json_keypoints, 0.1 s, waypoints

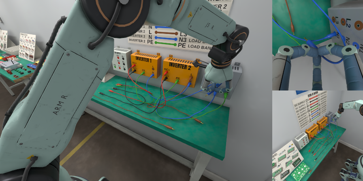R 554 -293 176, 33 -7 -94, 66 -70 28, 0, tips 0 -6 131, 8 4 133, -8 3 133. Camera -2 -275 519, 66 47 -58, 55 -84 -6
{"arm": {"points": [514.0, -284.5, 289.3, 547.1, -285.7, 173.5, 560.3, -299.6, 179.2], "thumb": [0.0, -6.2, 131.0], "index": [7.9, 3.6, 133.4], "middle": [-8.4, 3.2, 133.3]}}

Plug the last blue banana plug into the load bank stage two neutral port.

{"arm": {"points": [513.2, -291.2, 289.0, 549.5, -286.4, 174.2, 560.7, -305.4, 179.2], "thumb": [0.0, 4.6, 122.6], "index": [-11.1, -6.6, 116.0], "middle": [10.3, -5.3, 116.7]}}
